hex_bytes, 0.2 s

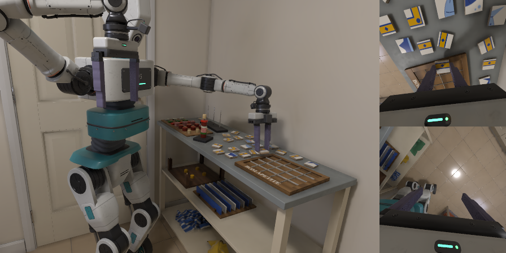R -201 114 693, 0 100 0, -43 0 -90, 128. L 353 373 1052, 6 99 -16, 92 1 39, 44. Base. Camera 433, 1 26 97, 100 -4 0

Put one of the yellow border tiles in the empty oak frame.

8008008008008008000006E07F58807CD8046D3B3E800800800
